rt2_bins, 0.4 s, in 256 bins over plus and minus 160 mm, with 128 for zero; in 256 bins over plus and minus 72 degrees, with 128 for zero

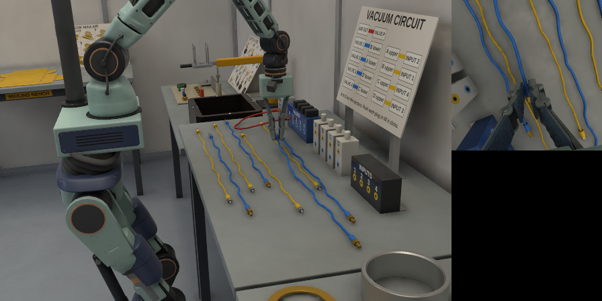R 508 69 65, 1 0 -100, -99 15 -1, 10. Base. Camera 92 -1393 564, 16 93 -34, 98 -19 -5

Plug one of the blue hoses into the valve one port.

0 135 179 171 128 128 75 255 128 128 128
